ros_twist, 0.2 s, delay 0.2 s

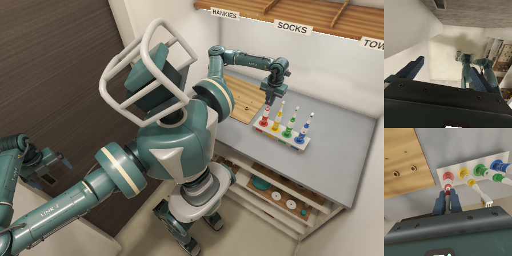R -41 -527 191, 1 0 -100, -99 -10 -1, 12. L 311 402 250, 0 0 -100, 0 -100 0, 110. Base. Camera -375 241 943, 51 -40 -76, -69 -72 -9

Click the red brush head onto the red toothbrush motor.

right_twist: {linear: {x: -0.003, y: 0.002, z: -0.004}, angular: {x: 0.00, y: 0.00, z: 0.00}}
right_gripper: {position: 0.000}
left_twist: {linear: {x: 0.000, y: 0.000, z: 0.000}, angular: {x: 0.00, y: 0.00, z: 0.00}}
left_gripper: {position: 0.110}
cmd_vel: {linear: {x: 0.000, y: 0.000}, angular: {z: 0.00}}
